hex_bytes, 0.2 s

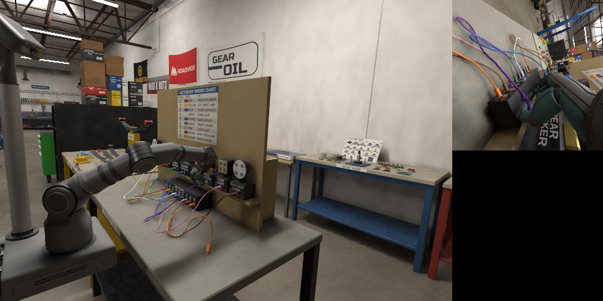R -123 345 1135, 18 92 35, -76 -9 64, 4, tips 16 27 90, 15 49 92, 5 38 52. Base. Camera 1383, 1 15 99, 100 -4 0

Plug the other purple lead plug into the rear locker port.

79A7EB82B800800800FFF8037F080B7FE80C80B800800800800800800
